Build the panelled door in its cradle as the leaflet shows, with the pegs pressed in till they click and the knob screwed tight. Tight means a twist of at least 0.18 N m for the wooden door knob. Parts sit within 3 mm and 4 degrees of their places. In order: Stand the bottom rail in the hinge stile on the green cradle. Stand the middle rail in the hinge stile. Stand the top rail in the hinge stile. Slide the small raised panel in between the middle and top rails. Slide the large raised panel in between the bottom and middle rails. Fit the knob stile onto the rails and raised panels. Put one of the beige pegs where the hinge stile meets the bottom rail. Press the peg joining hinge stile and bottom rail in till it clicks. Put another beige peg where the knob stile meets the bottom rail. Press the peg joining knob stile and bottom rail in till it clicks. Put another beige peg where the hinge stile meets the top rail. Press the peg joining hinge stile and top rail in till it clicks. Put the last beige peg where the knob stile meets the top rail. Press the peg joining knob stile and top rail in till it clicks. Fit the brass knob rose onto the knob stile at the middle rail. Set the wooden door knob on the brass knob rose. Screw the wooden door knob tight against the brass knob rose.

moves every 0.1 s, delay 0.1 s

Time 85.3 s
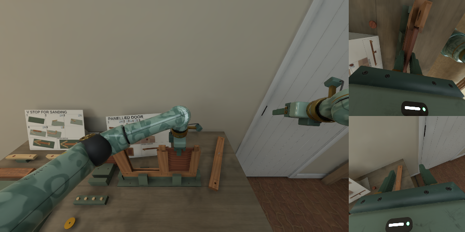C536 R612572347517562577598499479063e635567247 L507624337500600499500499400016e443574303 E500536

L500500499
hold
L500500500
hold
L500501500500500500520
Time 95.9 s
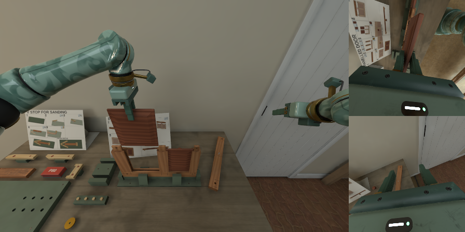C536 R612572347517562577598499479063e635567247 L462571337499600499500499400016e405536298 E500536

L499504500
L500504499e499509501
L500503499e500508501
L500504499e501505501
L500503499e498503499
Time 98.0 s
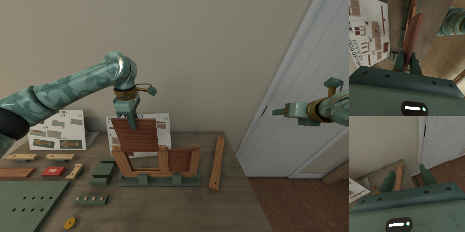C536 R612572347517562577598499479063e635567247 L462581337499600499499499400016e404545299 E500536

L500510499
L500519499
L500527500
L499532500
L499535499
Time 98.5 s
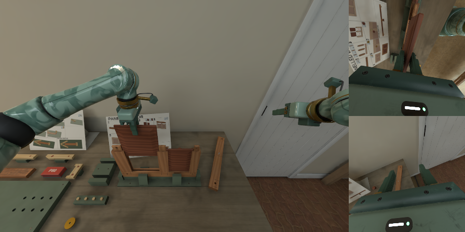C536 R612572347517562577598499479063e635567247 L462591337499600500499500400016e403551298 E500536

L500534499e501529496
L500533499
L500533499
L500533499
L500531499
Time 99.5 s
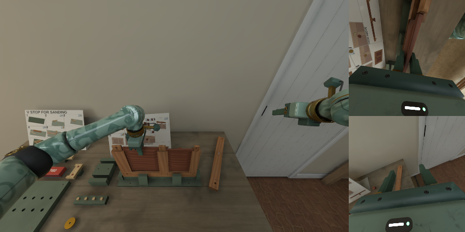C536 R612572347517562577598499479063e635567247 L462624337499600499499499400016e405575293 E500536

L499504500
L499502499
L500500499
hold
hold
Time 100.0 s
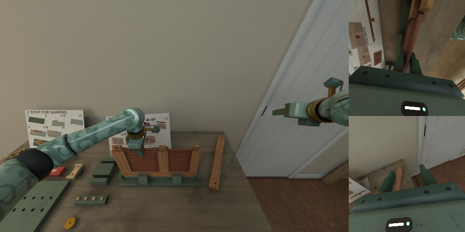C536 R612572347517562577598499479063e636567247 L462626337500600499499499400016e405577293 E500536

L500500500500500501520
hold
hold
L500499499
L500495499
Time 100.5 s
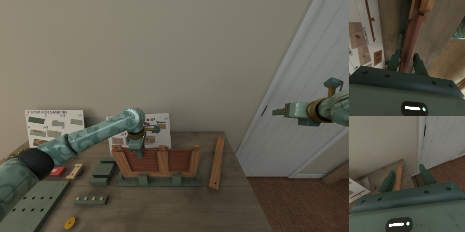C536 R612572347517562577598499479063e635567247 L462626337499600499500499400036e405576293 E500536

L500489500
L500481500
L500473500500500499500
L499468501501497498500e495484504
L499467502502494496500
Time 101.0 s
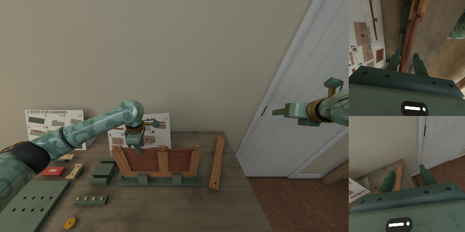C536 R612572347517562577598499479063e635567247 L462615338500600500501500400036e404570295 E500536

L496467506505488493500
L493468509507482490500
L487471511508477488500
L482472512509475487500
L476474512510474488500
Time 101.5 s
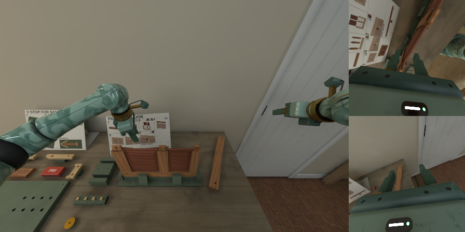C536 R612572347516562577598499480063e635566247 L457600342514598513531509405036e396564292 E500536

L471475513510473488500
L464476512510471488500
L457476510511470488500e472498470
L452478508511470489500
L450480505511471491500
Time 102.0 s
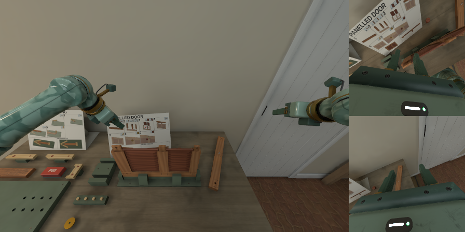C536 R612571347516562577598499480063e636566247 L436585349519588544580512441036e379562275 E500536

L447481502512471491500
L445482499512471492500
L443483495513471493500
L442483491514472494500
L445484488513475495500
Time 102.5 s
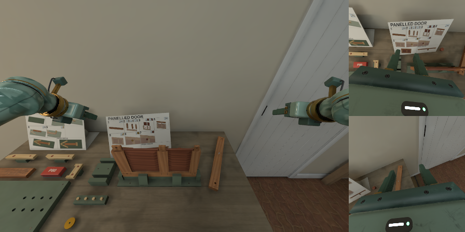C536 R612571347516562577598499480063e636566247 L407576348500573569600506493036e366555253 E500536

L451485487512477495500
L465489489510483497500
L477492492507489499500
L489496496
hold
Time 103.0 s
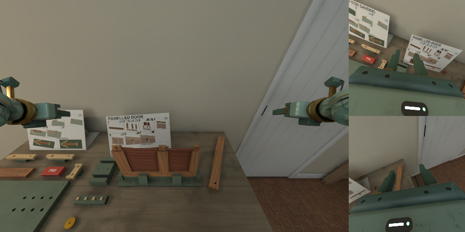C536 R612571347517562577598499479063e635566247 L390571343484562577598500521036e363548239 E500536

L500500500500500500500
hold
R500500500 L500501500
R500505500e503495497 L500505500e500505501
R500513500e505495495 L500513500e500513501
R500521500e506501495 L500521500e500520501
R500526500e505506495 L500526501e500522501
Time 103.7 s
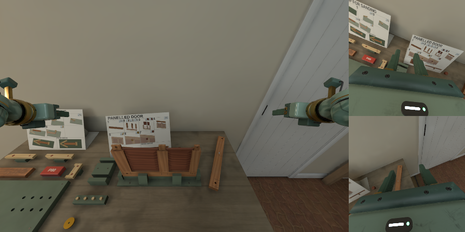C536 R612572347517562577598499479063e637562245 L390572342483562577598500521036e363548238 E500536

R500528500e504507495 L500528501e500520500
R500524500e503509497 L500525500e500518500
R500520499e502510498 L500521499e500517500
R500518499e502509498 L500518499e500516500
R500515499e502509499 L500514499e500514500
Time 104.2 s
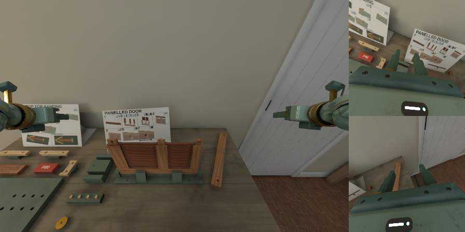C536 R612574345517562577598499479063e638556241 L390573341483562577598500521036e363546236 E500536

Re501505500 Le500509499
R500500499
hold
hold
hold
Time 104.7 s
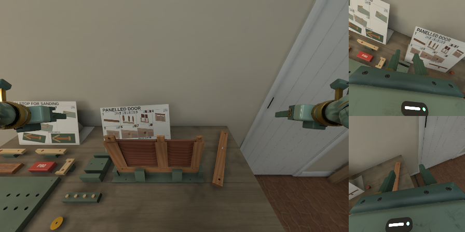C536 R612572343517562577598499479063e639552240 L390571339483562577598500521036e363545234 E500536

R504504503498498497500
R509509506495494493500
R514517510491489488500
R518523513488485484500
R517527515486482482500
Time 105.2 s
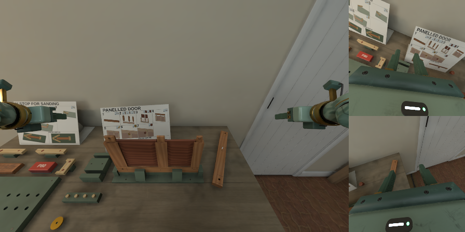C536 R617577346516567573599485491063e638559244 L390572339484562577598500521036e363545234 E500536

R512531515485480482500
R505533513485478483500 L500500499
R501534511485476484500
R496535511485474485500
R491536511486473486500
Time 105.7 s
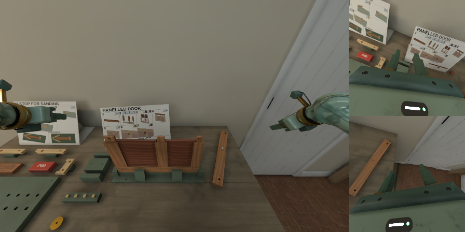C536 R621592353513579560587462532063e633568253 L390572339483562577598500521036e363544234 E500536

R486537510486471487500
R483536509487470488500
R481535507488470489500
R480532506489471490500
R479529505490472491500
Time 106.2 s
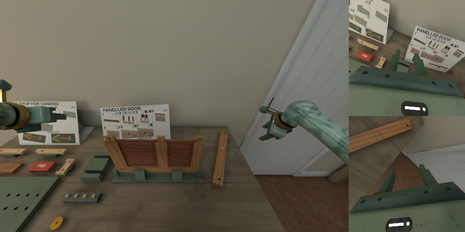C536 R613614358505591541542461582063e623577267 L390572339483562577598500521036e363544234 E500536

R478527505491473492500
R476528504491472493500
R474527503492470493500
R473527502492469494500
R472526502491468494500
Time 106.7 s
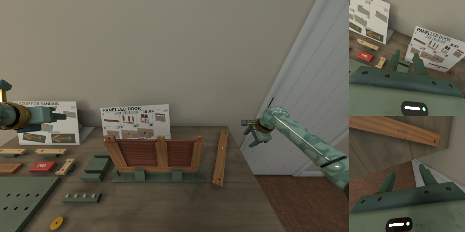C536 R600629361500597526488474596063e613582277 L390572339483562577598500521036e363544234 E500536

R471526502491467494500
R470525501492467495500
R470523499493466496500
R471522498493466496500
R472520498493467496500
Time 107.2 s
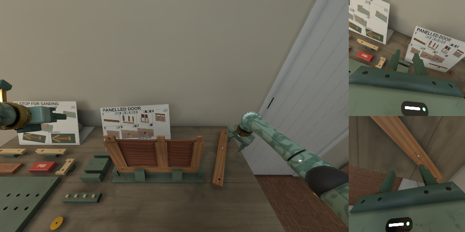C536 R586641361498599511438490577063e602585285 L390572339483562577598500521036e363544234 E500536

R475518498494471497500
R482513499496479498500
R489507499497486499500
R495503499
R499501499500498500500
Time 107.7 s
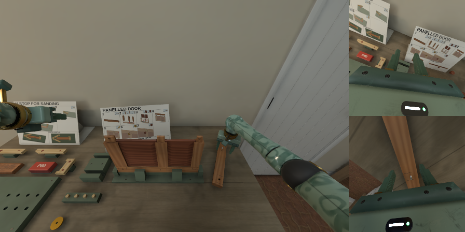C536 R575650361500600500409500542063e590586291 L390572339483562577598500521036e363544234 E500536

hold
hold
hold
R500505500
R501512500
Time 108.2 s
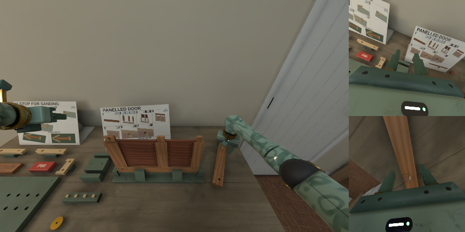C536 R575650361500600500408500540063e590586291 L390572339484562577598500521036e363544234 E500536

R501519500500500499500
R500522501
R500518500
R500511500500500500500
R501505500
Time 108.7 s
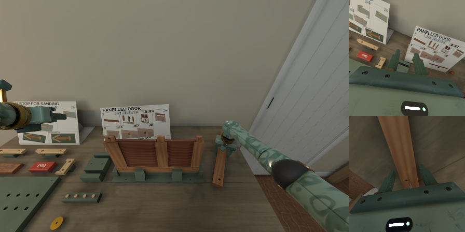C536 R575660361501600500408501540063e585588292 L390572339483562577598500521036e363544234 E500536

R500502500500500500474
hold
R500501500
hold
hold
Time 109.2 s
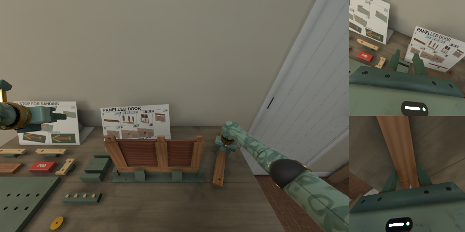C536 R575661361501600500408501540049e584588292 L390572339483562577598500521036e363544234 E500536

hold
R500497500
R500492500
R500484500
R500477500
R500470500 L500499499
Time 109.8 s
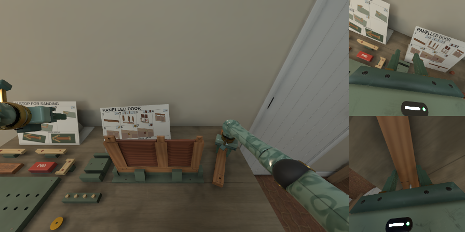C536 R575657361501600499408501540049e586587291 L390572339484562577598500521036e363544234 E500536

R500465500
R500461500
R500458500
R501459500
R500465499
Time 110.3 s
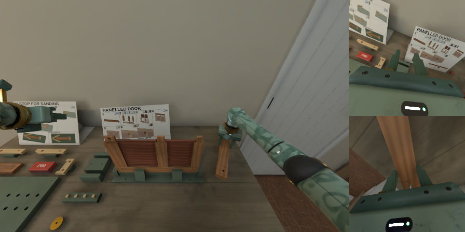C536 R575638361501600500408501540049e592583291 L390572339483562577598500521036e363545234 E500536

R500474500
R500485500
R500492500
hold
hold
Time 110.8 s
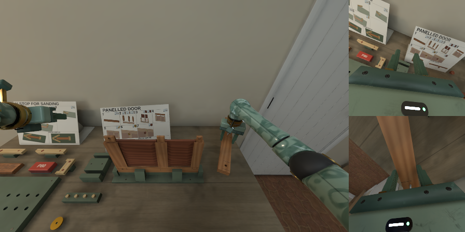C536 R575628361501600499408501540049e595579292 L390572339483562577598500521036e363545234 E500536

R500499499501500500500
hold
hold
B499500500
R500498500 B491500500
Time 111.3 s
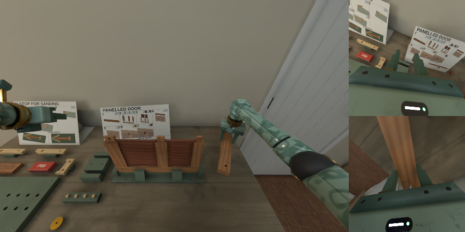C536 R575629361500600500408500540049e595579292 L390572339483562577598500521036e363545234 E500536

B477500500
B461500501
B450500501
B446500501
B448500500
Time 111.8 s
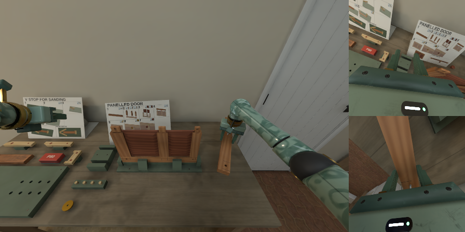C536 R575628361501600500408500540049e595579296 L390572339483562577598500521036e363545238 E500536

B457500500
B470500500
hold
hold
hold
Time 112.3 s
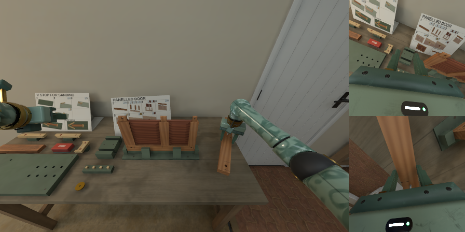C536 R575628362501600501408500540049e595579293 L390571339483561577598500521036e363545235 E500536

hold
hold
hold
hold
hold
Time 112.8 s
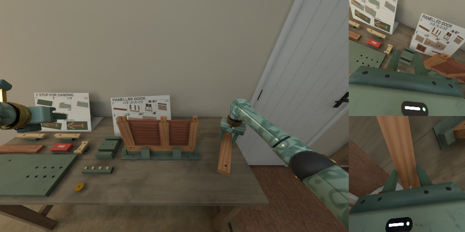C536 R575628361501600500408500540049e595579292 L390571339483562577598500521036e363545235 E500536

hold
hold
R499496496503502500500
R497494492507505500500
R494490485513509501500
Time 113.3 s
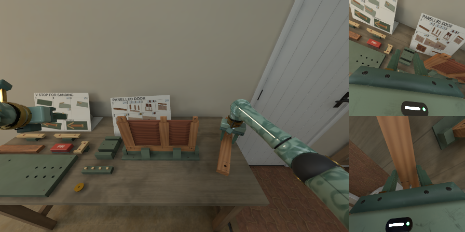C536 R574627360501600505410499543049e598581289 L390572339484562577598500521036e363545234 E500536

R488485479518512502500
R480480477521514504500
R471477477522516505500
R465475480521515507500
R461475484521514508500
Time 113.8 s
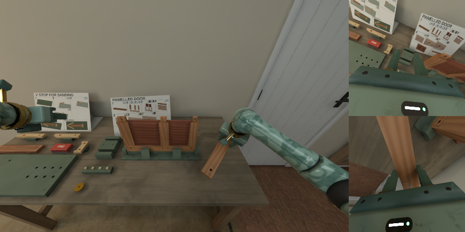C536 R564619350501592538423476560049e610585278 L390572339484562577598500521036e362545234 E500536

R455473486522513509500e487516499
R449471488522513509500e475521506
R447470491522512510500e466522510
R448471494521510511500
R449473496520508512500
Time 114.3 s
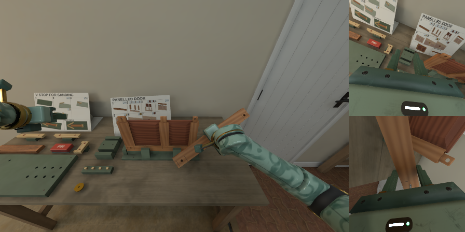C536 R540604344501570572445441559049e601594278 L390572339483562577598500521036e363545234 E500536

R449473498519508512500
R449474500519507512500
R447474502520506513500
R446474505522505514500
R447475508523505515500e462494514
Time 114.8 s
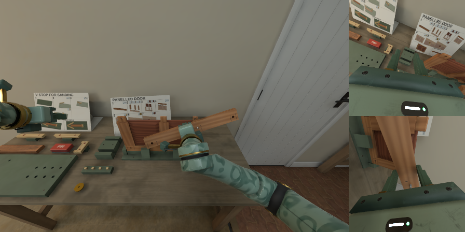C536 R509590344501536593473410535049e572602284 L390572339483562577598500521036e363545234 E500536

R449476510522503515500e465489514
R451479513521502514500e466487513
R455483519517501512500e467484512
R458487524513500509500e468481512
R465493529508499505500
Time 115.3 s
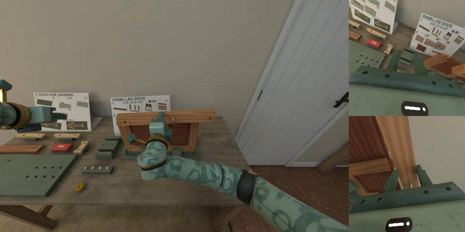C536 R483580353501503600499400503049e552595290 L390572339483562577598500521036e363545234 E500536

R475499531
R486502526
R495502517
R500501509
R502500504
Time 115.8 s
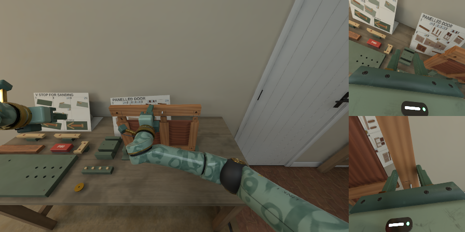C536 R475580364500501600500400501049e545589293 L390572339483562577598500521036e363545234 E500536

R502500501501500500500
hold
hold
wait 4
R500498499
hold
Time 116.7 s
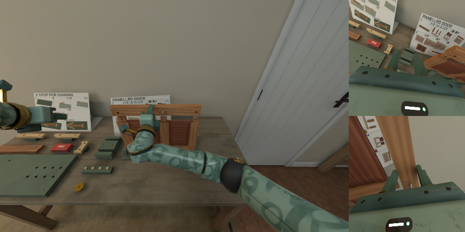C536 R476580365500500600500400500049e545589293 L390572339484562577598500521036e363545234 E500536

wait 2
R501499500
R501500500501501499500
R501502500501502499500
R500503501501502499500
R499504501501502500500
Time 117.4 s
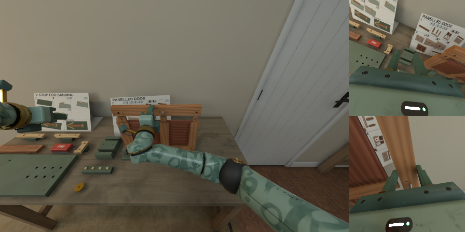C536 R476581365502499600499400499049e544589293 L390572339483562577598500521036e363545234 E500536

R499503501502502500500
R500504501
R501504500
R501505499
R500504499
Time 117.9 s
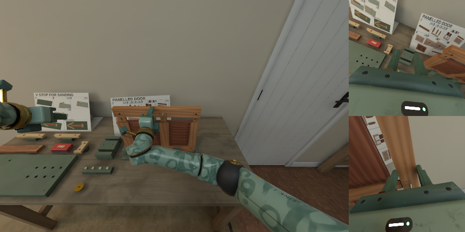C536 R476584366504498600499400498049e543589292 L390572339484562577598500521036e363545234 E500536

R500505500
R500506500
R500507499
R501505499
R501504499
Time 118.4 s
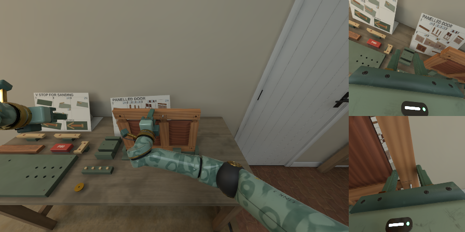C536 R476587365504498600499400498049e543591291 L390572339484562577598500521036e363545234 E500536

R500504500
R500504500
R500505499
R500505499
R500505500
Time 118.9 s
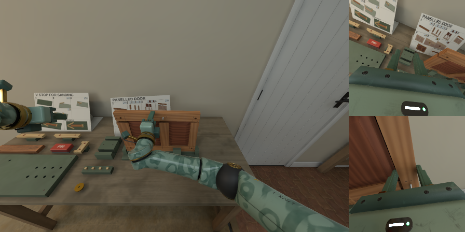C536 R476590365504498600500400498049e543591291 L390572339484562577598500521036e363545234 E500536

R500505500e500499502
R500504500
R500502500
hold
hold
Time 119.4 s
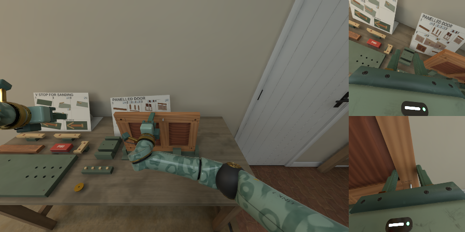C536 R476592365504498600499400498049e543591291 L390571339483562577598500521036e363545234 E500536

R500499500500500500512 L502508500497499497492
L504518500492498493500
R500499500 L507534501486497488500
R501499499 L510548501481495484500
R501500495 L512557501477493482500
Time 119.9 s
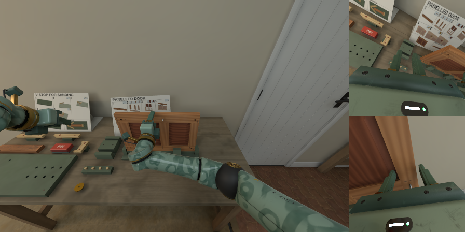C536 R476592366504498600499400498061e542591291 L392582339490574566596491525028e363549238 E500536

R501500490 L513558500475493482500
R503500483500501501500 L512554499476493484500
R508499478499501503500 L511551499478492487500
R520497480497501507500 L511549499478492489500
R533496484496501512500e529515493 L512549499477492489500
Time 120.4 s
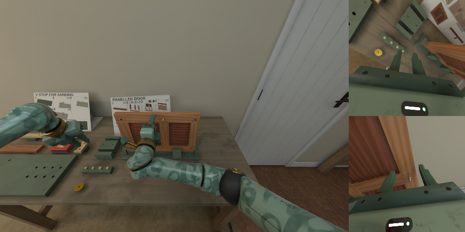C536 R478592358505500600503400500061e545595288 L398612339508595529587479545028e369565254 E500536

R547494490494502517500e538515492 L512552500475491489500
R556492494493504521500e542516489 L512554500473490490500
R559492496493505521500e540515486 L512552499473490492500
R557492496494505520500e538513484 L510546499475491494500
R558491495494505519500e536511483 L507534498481493496500
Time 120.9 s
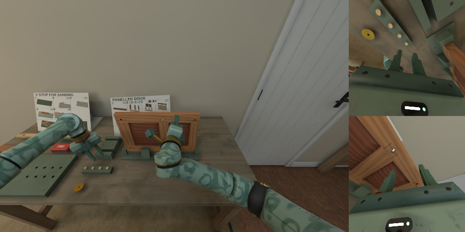C536 R504588353507514599535407510061e564604283 L405640339526595484574491566028e384577273 E500536

R559491495494506519500e534509482 L505522498487496498500
R561490494494507520500e532508481 L502511499494498499500
R561491494494507520500e529507480
R561491494494507519500e527506480
R561491494494508519500e524504481
